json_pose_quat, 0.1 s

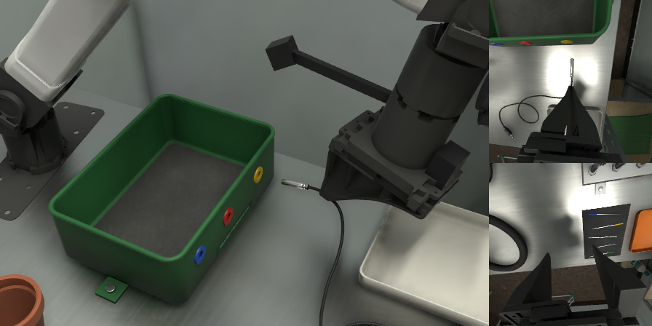R 400 -296 947, 0 1 -100, 6 100 1, 75. L 407 303 871, -24 -8 -97, 34 93 -16, 3. Camera 488 -123 1304, -27 68 -68, 94 34 -3
{"right": {"position": [0.400, -0.296, 0.947], "rotation": [0.002, -0.031, -0.999, -0.004], "gripper": 0.075}, "left": {"position": [0.407, 0.303, 0.871], "rotation": [0.110, -0.180, -0.975, 0.064], "gripper": 0.003}}

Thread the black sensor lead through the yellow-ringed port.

{"left": {"rotation": [0.111, -0.181, -0.975, 0.065], "gripper": 0.002}}
